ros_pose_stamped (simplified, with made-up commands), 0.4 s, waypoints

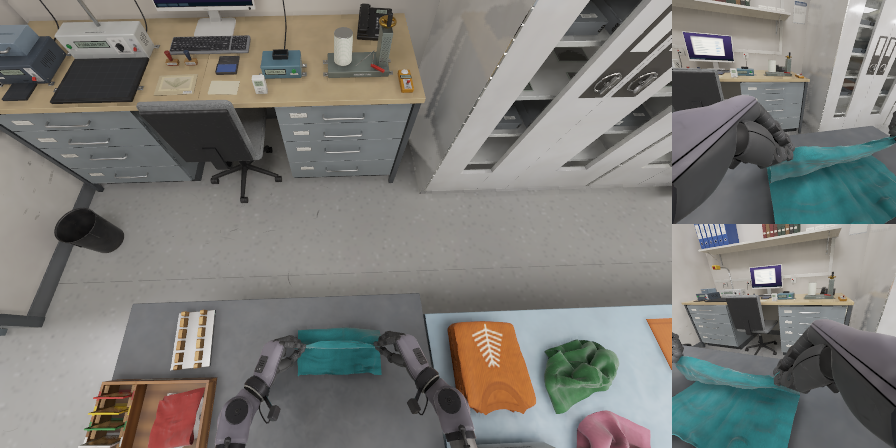R 207 -126 905, 18 66 -73, 98 -3 21, 0, tips 14 40 125, 20 48 125, 5 48 125, -12 43 56, -28 40 51. L 207 99 904, 21 -65 -73, -97 -7 -22, 0, tips 14 -42 125, 21 -49 125, 5 -49 126, -12 -43 55, -28 -40 51. Base. Camera 220 -2 1732, 41 -1 -91, -3 -100 0
right_pose: {position: {x: 0.2073, y: -0.1263, z: 0.9045}, orientation: {x: -0.641, y: -0.674, z: -0.323, w: 0.174}}
right_gripper: {position: 0.0000}
right_thumb: {thumb_x: 0.0140, thumb_y: 0.0400, thumb_z: 0.1252}
right_index: {index_x: 0.0205, index_y: 0.0483, index_z: 0.1249}
right_middle: {middle_x: 0.0050, middle_y: 0.0479, middle_z: 0.1250}
right_ring: {ring_x: -0.0118, ring_y: 0.0430, ring_z: 0.0557}
right_little: {little_x: -0.0277, little_y: 0.0402, little_z: 0.0512}
left_pose: {position: {x: 0.2067, y: 0.0993, z: 0.9043}, orientation: {x: 0.653, y: -0.662, z: 0.329, w: 0.166}}
left_gripper: {position: 0.0000}
left_thumb: {thumb_x: 0.0135, thumb_y: -0.0417, thumb_z: 0.1249}
left_index: {index_x: 0.0205, index_y: -0.0486, index_z: 0.1248}
left_middle: {middle_x: 0.0050, middle_y: -0.0490, middle_z: 0.1263}
left_ring: {ring_x: -0.0118, ring_y: -0.0428, ring_z: 0.0554}
left_little: {little_x: -0.0277, little_y: -0.0402, little_z: 0.0511}
base: {forward: 0.0000, left: 0.0000, turn_left: 0.000}

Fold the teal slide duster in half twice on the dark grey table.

right_pose: {position: {x: 0.1873, y: -0.1256, z: 0.8945}, orientation: {x: -0.621, y: -0.687, z: -0.353, w: 0.132}}
right_gripper: {position: 0.0001}
right_thumb: {thumb_x: 0.0180, thumb_y: 0.0643, thumb_z: 0.1151}
right_index: {index_x: 0.0198, index_y: 0.0376, index_z: 0.1199}
right_middle: {middle_x: 0.0050, middle_y: 0.0382, middle_z: 0.1195}
right_ring: {ring_x: -0.0116, ring_y: 0.0427, ring_z: 0.0561}
right_little: {little_x: -0.0275, little_y: 0.0403, little_z: 0.0511}
left_pose: {position: {x: 0.1865, y: 0.0950, z: 0.8943}, orientation: {x: 0.633, y: -0.678, z: 0.354, w: 0.123}}
left_gripper: {position: 0.0006}
left_thumb: {thumb_x: 0.0173, thumb_y: -0.0649, thumb_z: 0.1150}
left_index: {index_x: 0.0196, index_y: -0.0389, index_z: 0.1207}
left_middle: {middle_x: 0.0050, middle_y: -0.0370, middle_z: 0.1195}
left_ring: {ring_x: -0.0114, ring_y: -0.0411, ring_z: 0.0571}
left_little: {little_x: -0.0275, little_y: -0.0403, little_z: 0.0510}
base: {forward: 0.0002, left: 0.0006, turn_left: 0.000}
